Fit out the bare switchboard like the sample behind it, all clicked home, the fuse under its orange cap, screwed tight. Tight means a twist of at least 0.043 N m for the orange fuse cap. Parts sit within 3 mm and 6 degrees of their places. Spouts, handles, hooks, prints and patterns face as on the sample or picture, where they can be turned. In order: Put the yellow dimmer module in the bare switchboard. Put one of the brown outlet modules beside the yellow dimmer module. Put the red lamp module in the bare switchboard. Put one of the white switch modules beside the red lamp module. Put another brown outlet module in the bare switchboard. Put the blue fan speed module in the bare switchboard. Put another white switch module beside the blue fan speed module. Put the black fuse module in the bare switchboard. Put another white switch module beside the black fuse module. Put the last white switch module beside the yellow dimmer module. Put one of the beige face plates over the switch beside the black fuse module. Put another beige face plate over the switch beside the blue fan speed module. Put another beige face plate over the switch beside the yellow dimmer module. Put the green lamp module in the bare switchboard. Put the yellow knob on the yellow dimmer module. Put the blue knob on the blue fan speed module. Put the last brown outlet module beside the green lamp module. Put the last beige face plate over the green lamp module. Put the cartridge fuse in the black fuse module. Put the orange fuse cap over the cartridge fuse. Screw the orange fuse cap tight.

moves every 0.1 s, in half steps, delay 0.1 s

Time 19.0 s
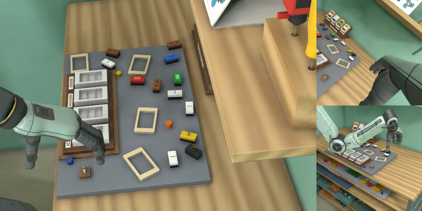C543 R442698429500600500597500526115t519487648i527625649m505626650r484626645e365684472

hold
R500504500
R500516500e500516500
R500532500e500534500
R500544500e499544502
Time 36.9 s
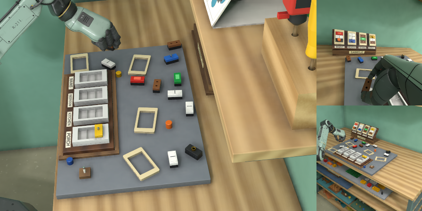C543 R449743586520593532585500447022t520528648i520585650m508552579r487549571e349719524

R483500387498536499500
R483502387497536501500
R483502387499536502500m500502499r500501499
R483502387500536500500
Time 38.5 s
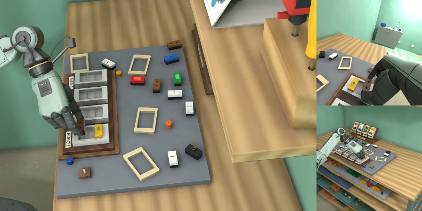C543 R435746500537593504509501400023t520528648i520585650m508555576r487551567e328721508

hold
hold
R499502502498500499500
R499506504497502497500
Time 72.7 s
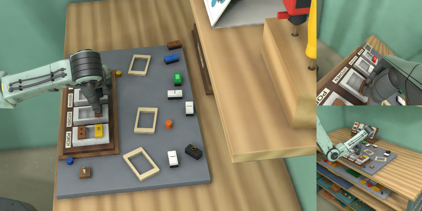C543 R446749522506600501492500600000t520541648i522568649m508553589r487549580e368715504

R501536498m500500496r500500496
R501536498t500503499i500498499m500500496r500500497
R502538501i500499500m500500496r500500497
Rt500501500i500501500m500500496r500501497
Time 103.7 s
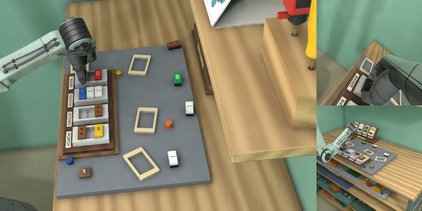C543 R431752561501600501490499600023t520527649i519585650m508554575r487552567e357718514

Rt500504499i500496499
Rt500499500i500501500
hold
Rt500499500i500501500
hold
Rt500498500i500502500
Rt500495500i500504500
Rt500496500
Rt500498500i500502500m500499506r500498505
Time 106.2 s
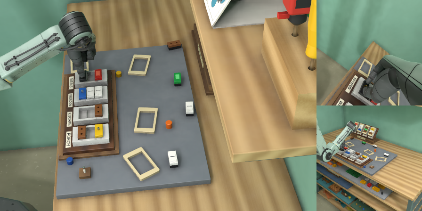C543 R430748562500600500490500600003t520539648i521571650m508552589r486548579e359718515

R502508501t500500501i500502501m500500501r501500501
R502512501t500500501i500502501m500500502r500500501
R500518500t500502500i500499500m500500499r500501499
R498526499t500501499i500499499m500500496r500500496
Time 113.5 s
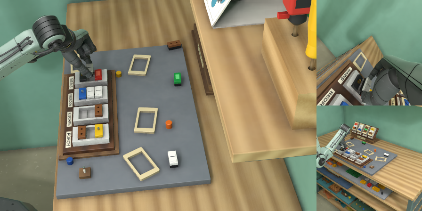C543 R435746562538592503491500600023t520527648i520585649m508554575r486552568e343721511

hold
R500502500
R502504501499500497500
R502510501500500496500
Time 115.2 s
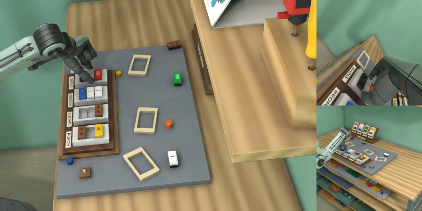C543 R436752562539592504491500600024t519526648i520586649m508554575r486552568e340721511

Ri500501500
Rt500498500i500502500
hold
Rm500500501r500500501
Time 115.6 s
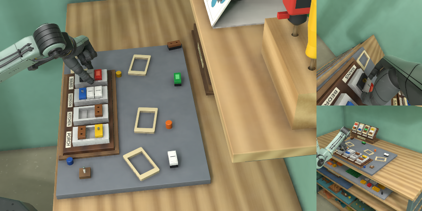C543 R436752562539592504491500600027t519525648i520587649m508554575r486552568e340721511

R500492500t500498500m500499506r500498505
R500482500t500500501m500499514r501497512
R502480501499500508500t500504501i500497501
R506482502497500518500t500508500i500494500
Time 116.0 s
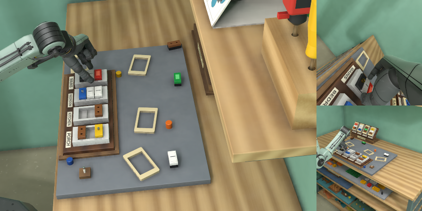C543 R436750562540592504491500600028t519523648i520589649m508552581r486550573e341721511

R507488503497500525500t500511500i501491501
R507496503498500527500t500511500i501489500
R506500500498500527500t500510500i501489500
R504500500497500526500t500503499i500495499r500500499
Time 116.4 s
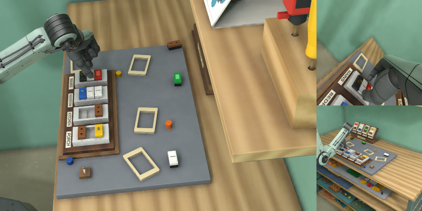C543 R436748562524597502491500600014t519534649i520581650m508553589r487549580e351719513

R504500500497500526500t500499500i500499500r500499500
R506500500498502527500t500501500i500498500
R506500500499502519500t500502500i500498500
R502500501499500508500t501500500i500499500
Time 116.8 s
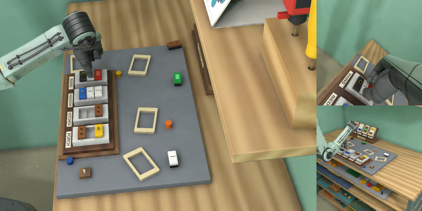C543 R436748562503600501491500600008t519537649i521575650m508553589r487548579e362717515

Rt500502500i500499500
R498502499t500504499i500496499r500501500
R500504500t499500500i500500501
R500508500t500501500i500499500
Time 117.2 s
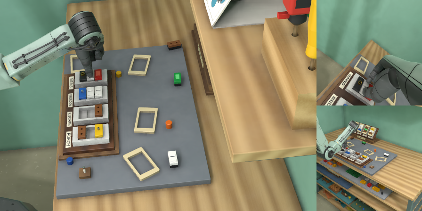C543 R436748562500600500491500600004t520540648i521572650m508553589r487548580e364716516

R500512500t500499500i500502500
R500518500i500501500
R500526500t500501500
R500534500i500499500
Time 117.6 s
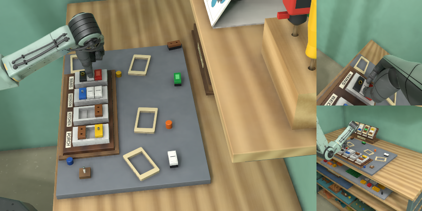C543 R437749562500600501491499600004t520539648i521572650m508553589r487549580e364716515

R500538500t500506499i500495499m500500498r500500498
R499542497m500500496r500500496
Ri501495499
Ri501496499m500500496r500500496
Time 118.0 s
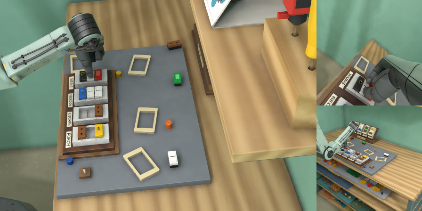C543 R437749562501600501491499600004t520539648i521571650m508553588r487549578e364716516

Rm500500497r500501497
hold
Rm500500498
R501522496t500502499i500499499m500499500r500500501
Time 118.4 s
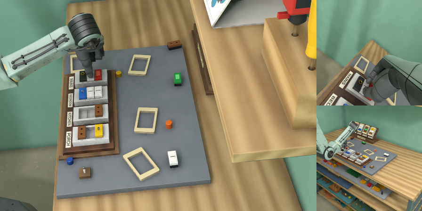C543 R437749562501600501491499600004t520540648i522572650m508553583r487550573e364716516

R505494491498500499500t500491500i499510500m500500502r500499503
R523476466500500494500t500481501i498519501m500498505r500499506
R546468434500500487500t500478501i498520501
R558476413501498485500m500499504
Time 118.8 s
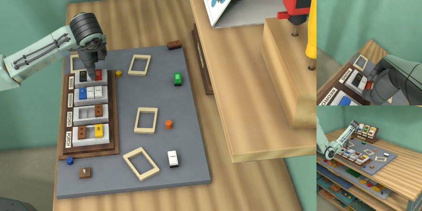C543 R441746557503600501491500600021t520529649i520585650m508552586r487549578e365716515

R564492409502498484500m500501502
R565500411502500484500t500498500
R565502411500500483500m500501501
R563500411500498483500
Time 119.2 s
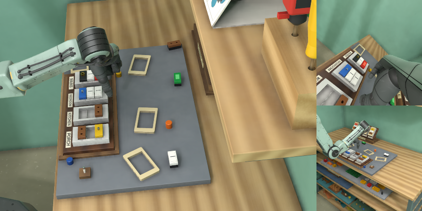C543 R455744537515599503490499600036t520518649i519594650m508552589r487549579e372714509

R564500409500500483500
R566500409500500483500
R565502411500500483500
R565502411500500483500
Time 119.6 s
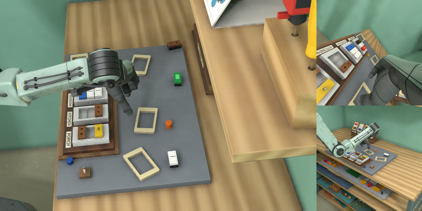C543 R470744517528596504489499599036t520518649i519594650m508552590r487549579e379710501

R563500411500500483500
R563500411500500483500
R563502411500500483500
R562508414500498483500
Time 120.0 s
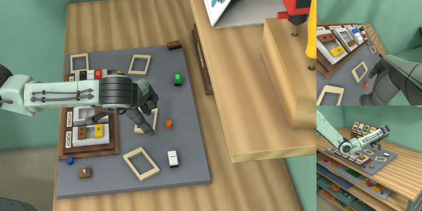C543 R484744497539592505489499599036t520518649i519594650m508552590r487549579e388703492

R558518419502500484500
R545530438500500487500
R528538459499500491500
R513530481
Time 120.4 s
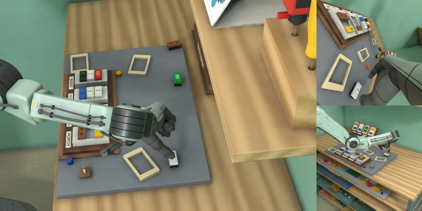C543 R496749480548587507488499599036t520518649i519594650m508552590r487549579e397694482

hold
R501502503
hold
hold
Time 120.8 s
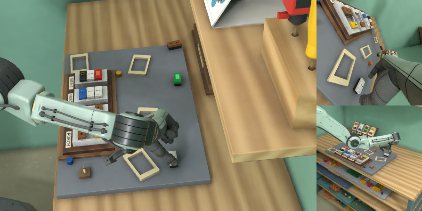C543 R497752479550587506488500599036t520518649i519594650m508552590r487549579e398692480

R500506500
R500514500
R502518501
R500522500
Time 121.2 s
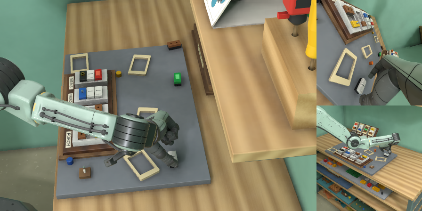C543 R497754479550587506488500599036t520518649i519594650m508552590r487549579e399692480

R500520500
R500518500t500501500i500498500
R499512502t500505500i500495500
R499506502t500508500i500491500
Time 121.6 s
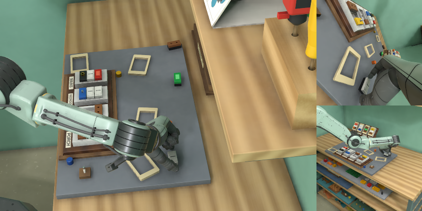C543 R497758479550587506488500599035t520519649i519593650m508552590r487549579e400691480

R500504500t500510500i500493500
Rt500510500i501493500
Rt500499500i501494500
Rt500501499i501493498m500500499
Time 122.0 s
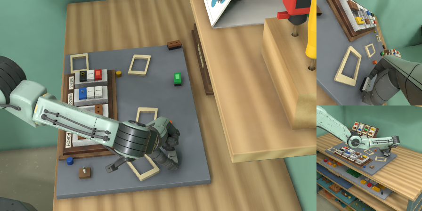C543 R497759479550587506488500599023t520527649i520586651m508552590r487549579e400691480

Rt500506498i501488497m500500496r500500497
Rt501514497i501487497
R500498500i501489498m500500496r500500496
R497482501t502515498m500500496r500500497
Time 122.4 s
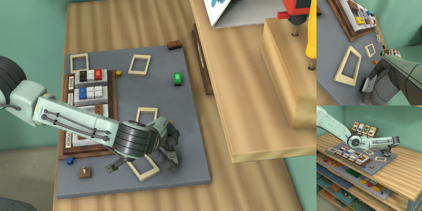C543 R497759479550587506488500599024t519525649i520583650m508553586r487549577e400691480

R493460502m500500496r500500497
R483446506i502488497m500500496r500500497
R468444512t501513497i502487497m500500496r500500497
R458446516m500500496r500501497
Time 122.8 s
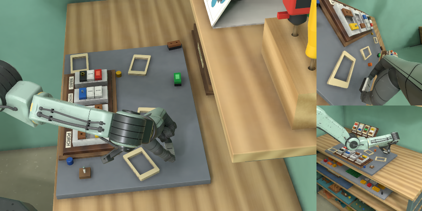C543 R495750480550587506488500599023t520526649i520583650m508553581r487549573e397694481

R443462521m500500496r500501497
R426482528500502500500
R413494534m500501498r500501497
R403498536
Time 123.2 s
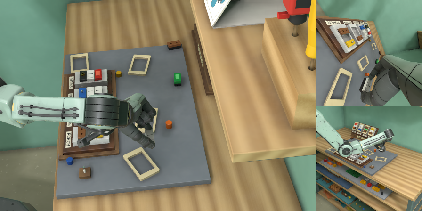C543 R481743485550586505489501599023t520526648i520583650m508553577r487550570e385704486

R396502538502500501500
R394504539r499501499
R395504540501502503500
R400506539
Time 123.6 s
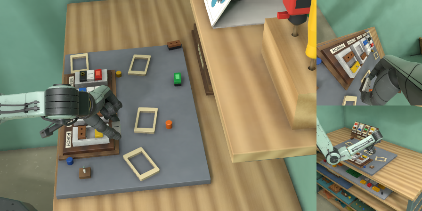C543 R458742494550586504490501600023t520526648i520583650m508554576r486551567e365715495

R413512534
R440522523
R467524513502500501500
R488516504
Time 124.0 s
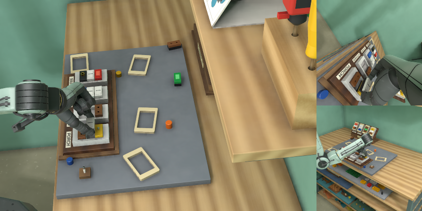C543 R442746500550586504491500600023t520526648i520583650m508554576r486551567e348720502

hold
R500500500
hold
R499500502
R499502502498500499500
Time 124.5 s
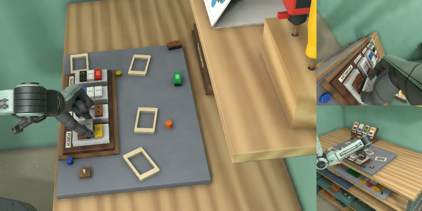C543 R441747501550587505491500600023t520526648i520583650m508554576r486551567e345720503

R501508503499502497500
R499514502
R499516502
R500516500
